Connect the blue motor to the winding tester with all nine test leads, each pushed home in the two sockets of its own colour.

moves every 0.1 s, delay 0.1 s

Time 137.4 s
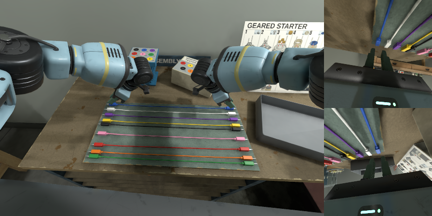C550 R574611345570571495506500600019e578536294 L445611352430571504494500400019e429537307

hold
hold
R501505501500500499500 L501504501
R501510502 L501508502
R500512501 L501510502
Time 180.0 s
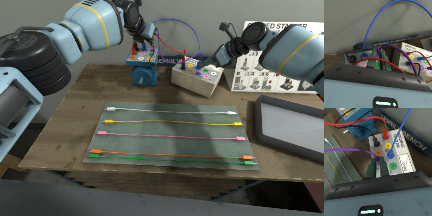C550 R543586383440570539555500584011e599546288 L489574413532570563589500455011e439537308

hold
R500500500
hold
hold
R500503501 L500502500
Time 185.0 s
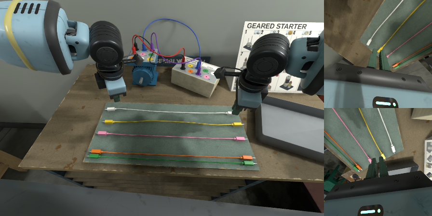C550 R563593320513599508527489596009e619523272 L459589331480597516537522410009e400519296

R504511465495496485500 L487514459491509515500e510497504
R505512465495496485500 L488514459491509514500e510501505
R504512466494496485500 L488515459491509514500e511502506
R503515467494495485500 L488518461491510515500e516505509
R503518469494495485500e479504517 L489520463491510514500e520508510
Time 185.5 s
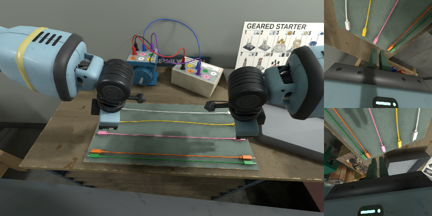C550 R566600301540592501517492598009e613522277 L452598309456589507514515402009e405520299

R503523471494496484500 L490525465491509514500
R501523476495496485500 L492525471493508513500
R501526482495496487500 L494527478493507511500
R501522488497497490500 L497522486495506508500
R500513494498499495500 L499513493497503505500
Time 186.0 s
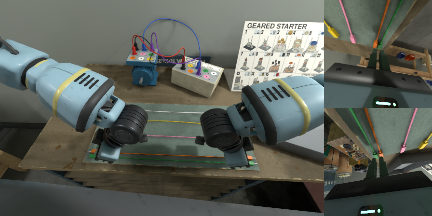C550 R567612287563577497507498600009e599528286 L448610293437577503496501400009e417527305

R499504498 L500504497
R500500500500500500500
hold
R500501500 L500501501
R500503499 L501505501
R501505499499499500500 L502509501
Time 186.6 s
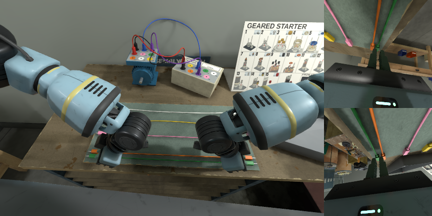C550 R567614286565576496507499600009e596531288 L448613292434575503495500400009e421530306

R502508499 L501510500
R501509500 L500510500
R500507500 L500507500
R500504500501500500527 L500505500500501500532
R500502500
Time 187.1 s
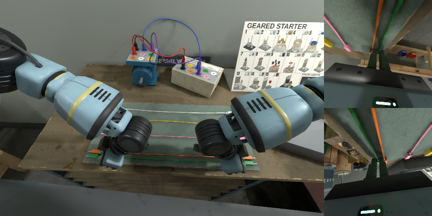C550 R567618286565575496506500600009e596534289 L448617292434575503495500400009e422534306

hold
hold
hold
R500501500499500500483 L500500500500500499478
hold
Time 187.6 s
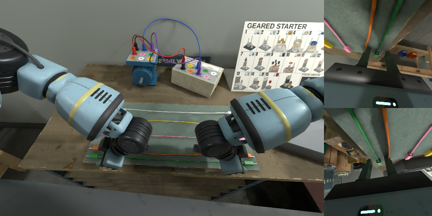C550 R567618286565575497506499600036e595534289 L448618292434575504494500400041e422534307

hold
hold
R503500501501500499500 L497500501500500502500
R508500500500500497500 L490500501500500504500
R511501499500500495500 L487500501500500505500
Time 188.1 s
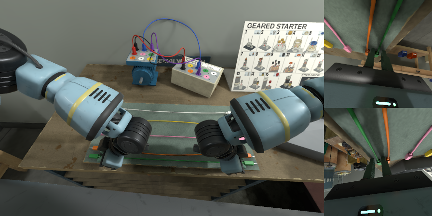C550 R567618286566575496506499600019e595534289 L448618292434575504494500400019e422534306

R510502499500500496500 L488501501501500504500
R508502500500500497500 L491501500501500503500
hold
R503502500500500500481 L500500500500500500481
hold
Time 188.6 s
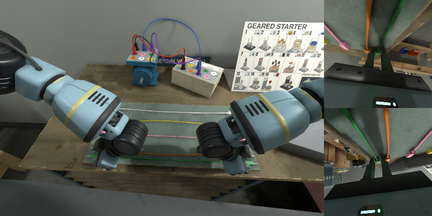C550 R572618286571571496506499600019e596535289 L443618293430571504494500400019e421535306

hold
hold
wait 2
R499490504502501505500e508487495 L503489505501498496500
R497478509504503510500 L505476511503496492500e482476493
R496470516506505513500 L508468517505494488500e476469489
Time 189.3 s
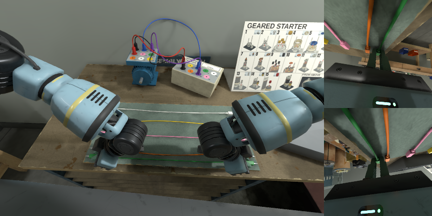C550 R572617286569573497507498600011e597532288 L443616293431573504495501400011e419533306

R495469521506506515500 L510466522506493486500
R495472527507507516500 L511469528506492485500
R495475532508507516500 L512472533507492484500
R496481535507506516500 L514476537507493484500
R496484538507506516500 L514479539507493484500
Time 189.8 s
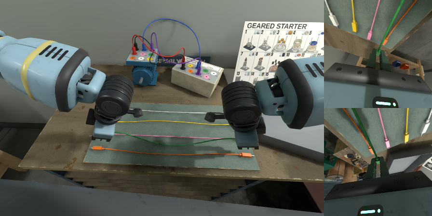C550 R569601299545589500520490597011e611521277 L449599307452588505510511401011e405520299

R496487539507506516500e513499489 L514481541507492484500e486496493
R495489539507506516500e510500492 L514482542507492484500e490496495
R495489540508506516500 L515483542507493484500e493499496
R496490540508506516500 L515484542507493484500e494503498
R496491540507506516500 L515484542507493484500e496504500
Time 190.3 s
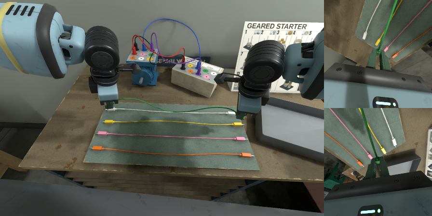C550 R566593321517598509535485593011e618522272 L457588329480597512529517406011e398518295

R495491541507506515500 L515485543507493484500e497503500
R495492541508506515500 L514486543507492483500
R496492540508506516500 L515485543507492483500
R496492540508506516500 L515486542507492484500
R495493541508506516500e496510506 L515486542508493484500
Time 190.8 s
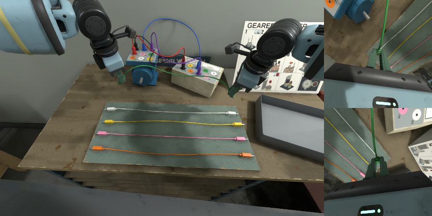C550 R564588343489597522550486586011e619527272 L465580352508597523547517414011e398521295

R495494541507506516500e494510507 L515486543508493484500
R495493541507506516500 L515487544507492484500
R494495540507506515500 L516488543507492484500
R494496540508506515500 L517488543507492484500e514510508
R494495540508506516500 L517489544507492484500e518509509
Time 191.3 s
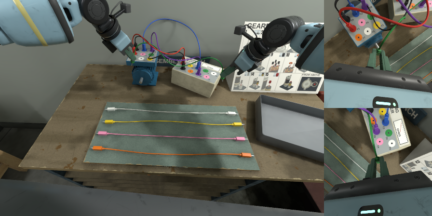C550 R562584366465586537563492578011e615534277 L473572376532587538564510423011e403527299

R494496538507506515500 L518492543507493484500e521513510
R492500531505505511500 L521502539506494487500e526516511
R489504523503503507500 L523513534504496491500
R485509519502501503500 L521516525503498495500
R484511517 L517511517
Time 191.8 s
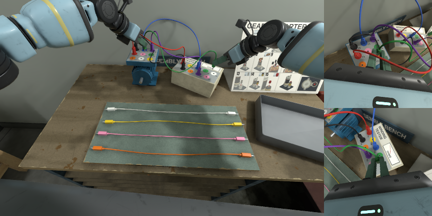C550 R558584384451572549570500571011e607543283 L483571398547572551573500432011e416534305

R489508510501500501500 L510506509
R496503503
R500500500500501500500 L501501499500500500500
hold
hold
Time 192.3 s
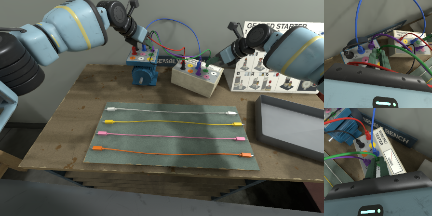C550 R553587389450570551571500570011e600545287 L488574403548571552574500433011e424537307

hold
hold
hold
R500502501 L500503500
R500504502 L501506500
R500506501 L501507500500499499500
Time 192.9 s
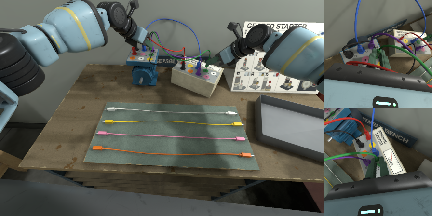C550 R553587390450570551571500570011e600546287 L488575403548571552574500433011e424538307

R500506500 L500505500
R500506500 L499505500500500500500
R500507500499500500500 L500507500
R500510500498500499500 L501510500499500501500
R500514500 L501513500
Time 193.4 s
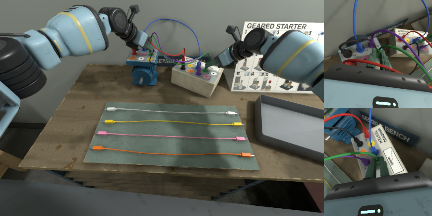C550 R553591390450571550571500570011e599547287 L488579403548570553574500433011e424540307

R500517500498500499500 L500515500498500501500
R500519500497500499500 L500517500497500501500
R500523500496500498500 L501521500496500502500
R500524500495500497500 L501524500495501503500
hold
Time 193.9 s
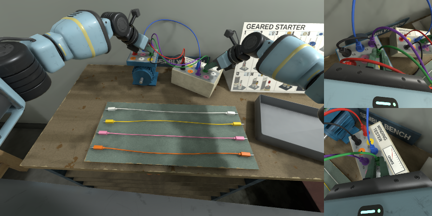C550 R553594391451571550572500570011e598550289 L488581405547570553575500434011e425542309

hold
L501524500
L501528500494500504500
L501531500492500505500
L501532500
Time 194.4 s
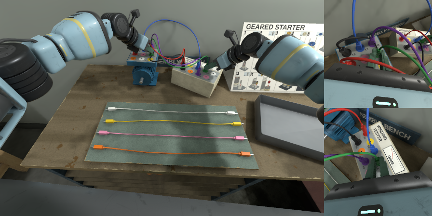C550 R553594392451571551572500570011e597550290 L488581405548570553575499434011e426543309

hold
hold
R500517501496499498500e498499501 L501523500496501504500
R500510500498499499500 L501515500497501503500e499498500
R500505500499499499500 L501507500498501502500
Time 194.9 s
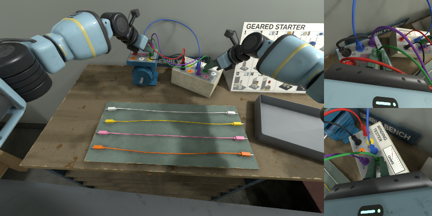C550 R553593391450570551572500570011e598549289 L488581404548570553575499434011e425542309

R500500500499499499510 L501501500500501502510
R500499500500500499507 L501500499500501502507
R500498500500500500500 L500497500500500501500
hold
R500500499 L500499499
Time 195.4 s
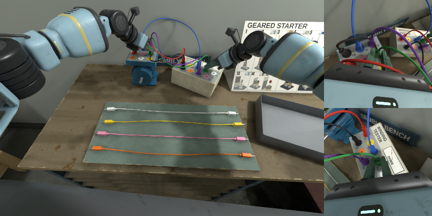C550 R553592389450570551571500570018e600548287 L488580403548570553574500433018e423540307

R503490497 L498491497
R507479494 L494481494
R513477487499500499500 L488478487500501501500
R517483481499499497500 L483483480499501502500
R516492480497497494500 L479488475496503507500e474483491
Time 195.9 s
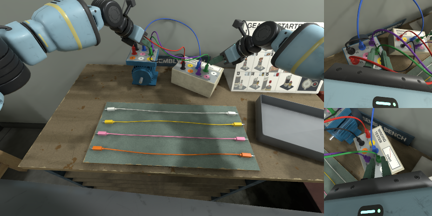C550 R557583385451571550571499570018e605543285 L484572399547571553574501433018e418536306

R511499481496496491500 L479494470494505511500e479481491
R508505479495495488500 L481502470493506514500e486484493
R507507477493494486500 L483510471492507515500
R508510476492494485500e501486499 L485515471492507516500
R508508476493494485500e502484497 L486513472492507516500
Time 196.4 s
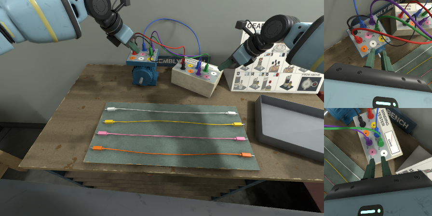C550 R563584374463584539564492577018e611537280 L474572383534585540566509425018e407528302

R507508475493493484500 L486514472492507516500
R507509475493493484500 L486515472492507516500
R507509475493494485500 L486516472492507516500
R507509475493494485500 L486516472492507516500e502492499
R507508475493493484500 L487515473492507516500
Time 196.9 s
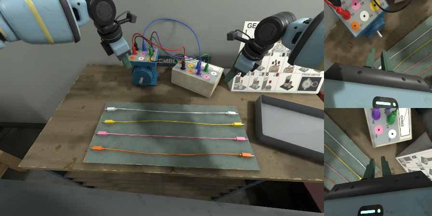C550 R567588360486596525550485585018e612530279 L466579368510597524551516416018e406524300

R507508476493493484500 L487515473492507516500
R507510476493494484500 L486517473492507516500
R507509476493494484500 L486516473493507516500
R507509475493493484500e493491503 L487516473493507515500
R506510475493493484500e492493504 L487516473492506515500
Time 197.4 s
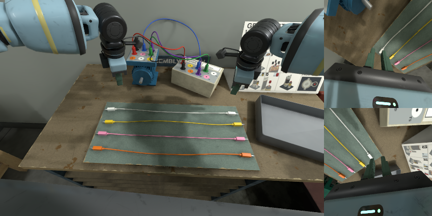C550 R571593346514598513534483592018e610526279 L458587353482598511534517408018e407522300

R506510476493494484500e491495505 L487517473492506516500
R507511476492494484500e491497505 L487518473492507516500
R506512477493494485500e490498506 L488518474492507516500
R505513478493494485500 L489519476493507516500
R505516481493493484500 L490521478493506515500e516505506
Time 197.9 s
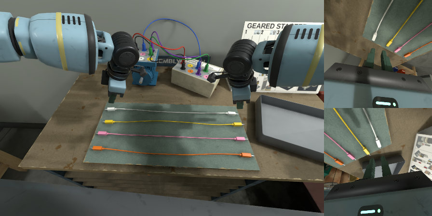C550 R574599333542591504518488598018e606523282 L451597338455589502518511402018e412523302

R504518483493493484500 L492523481493506514500
R502521486493494484500 L494525484493506514500
R501522489493494485500 L495524487494505513500
R501519492495495488500 L497521491495504510500
R500515494496496491500 L498516494496504507500
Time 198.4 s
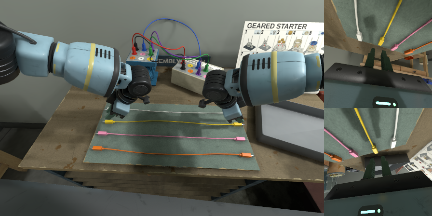C550 R576610325566575500503498600018e595528288 L447609329433574498505502400018e421529306

R500509497498498495500 L499508497498502504500
L500503499
hold
hold
R499505502 L500506501500501500500
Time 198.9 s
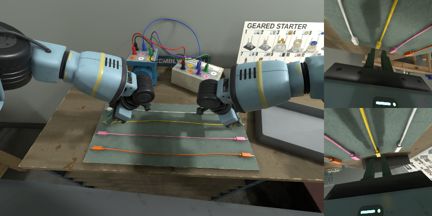C550 R576613324571571500501500600018e591531290 L447612328429571498503500400018e425532307

R499509503 L499511502
R499511502500499500500 L499512502500501500500
R500509501 L499510501
R500507500 L500508500
R500506500e497501501 L500505500
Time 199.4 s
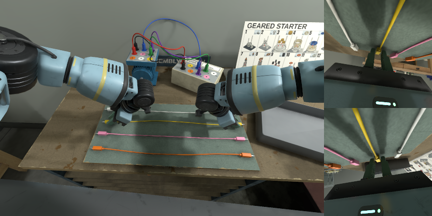C550 R576617325571571500500500600018e590534291 L447617329429571499502500400018e426535307

L500503500
hold
R500501500
R500501500500500500482 L500502500500500500482
hold
hold
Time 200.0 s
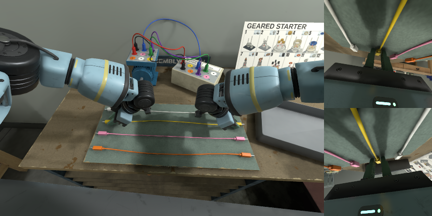C550 R576618325571571500500500600016e589534291 L447618329429570499502501400013e426536307

hold
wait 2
R499494501502503503500 L501495501500499496500
R497486503505506507500 L503487503501498492500
R495479505508508509500 L504478505503498489500e482480495
R494477505510510510500 L505475506503497488500
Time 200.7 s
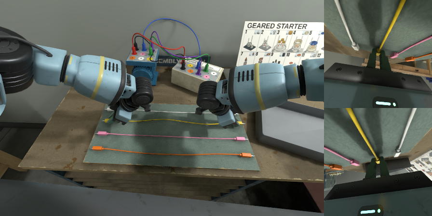C550 R575615325567574500505496600011e592532290 L447615329433574499503501400011e423534306

R492477506511510511500 L506475509503497487500
R491478508511510511500 L506476512503497487500
R490480510510511511500 L507477514503497486500
R489482512510511511500e508491494 L508478516503497486500
R488485514511510511500e506492495 L509480518504496486500
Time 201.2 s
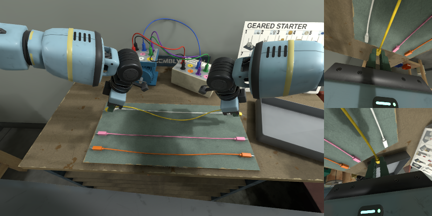C550 R570603329551586504526480594011e600525286 L451602335454589501509506401011e412525303

R487487515511510511500e505494496 L509481520504496485500
R486489516511511512500 L510482522504497485500
R485489517511511512500 L510483523504497485500
R485489518511510511500 L511483524504496485500e494498497
R485491518511510511500 L511484524504496485500e494499497
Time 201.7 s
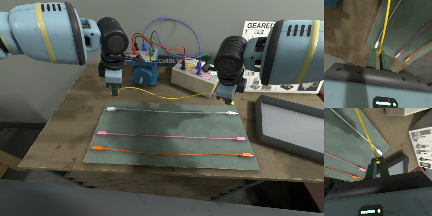C550 R563595338533593514550470581011e602523283 L456591346480598505518509402011e405523300

R485492519511510511500 L511484524504496484500e494502498
R485493518510510511500 L511485524504497484500e495504499
R484491519511510511500 L511484525504497485500
R484493518511511511500 L511486524504496485500
R485493519511511511500 L511486524504496485500
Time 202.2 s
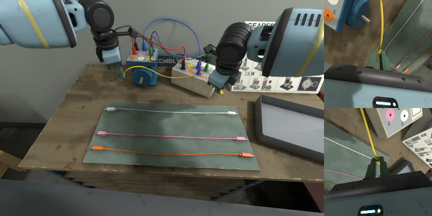C550 R555590348518594528571468563011e603523284 L462582359508599511527509404011e403524299

R485492519511510511500 L511485524504497485500
R485493519511510511500 L511486524504497485500
R485494519511510511500 L512487524504496485500
R485493520511510511500e495501503 L512488524504496486500
R485493520511510511500 L512487524504496486500
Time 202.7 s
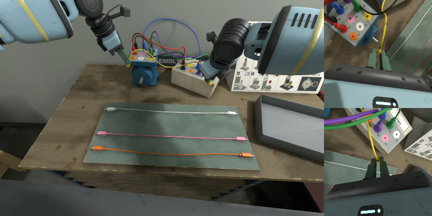C550 R546586358505589544588475540011e602526285 L468575373535592520536506407011e404529300

R485494520511511511500 L511488524504497486500e506507503
R486495521511511511500 L512490524504497485500e508507504
R487496526511510511500 L515493523504496486500
R488497530511509511500 L516496522504496487500
R492503535508508509500 L517505516502498491500
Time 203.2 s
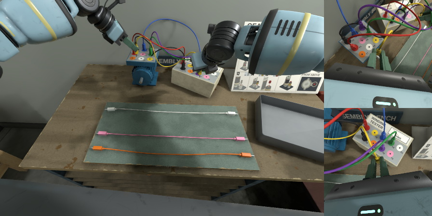C550 R538583371498579561598489517011e597528287 L475569386556578529543502410011e408533303

R496505541506506506500 L516509511501499495500
R498507542505504504500 L515510508
R499507540504502502500e471513510 L512508507501499499500
R500506536502501501500e469509508 L512506506501500499500
R500504529501501501500 L511507505500500499500
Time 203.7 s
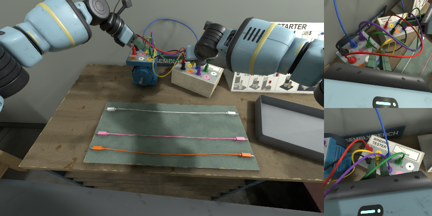C550 R536586392496572570600499506011e584537293 L484573392563571532545500411011e416538305

R500502517 L507504503
hold
R501499500501500500500
hold
hold
